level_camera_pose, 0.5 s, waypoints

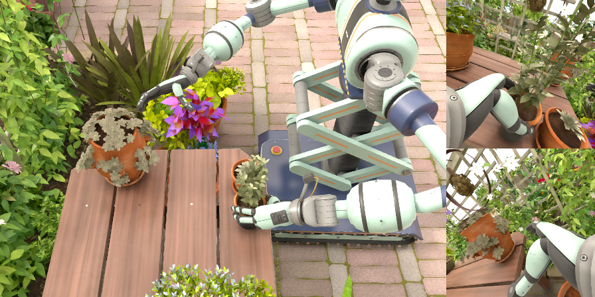R -183 1053 962, -7 35 -93, -100 2 8, 96, tips 15 -36 107, 21 130 107, 4 130 108, -12 131 105. L 78 1044 620, -39 64 67, 87 1 50, 74, tips 15 -5 125, 24 -96 127, 7 -92 125, -10 -43 56. Camera 1738, 0 79 61, 100 0 0
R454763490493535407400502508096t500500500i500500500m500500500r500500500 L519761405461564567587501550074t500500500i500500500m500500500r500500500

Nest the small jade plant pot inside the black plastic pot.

Ri501499501r500500499 L520762405461564567586499551076t500501500i500499500m500498500r500501501
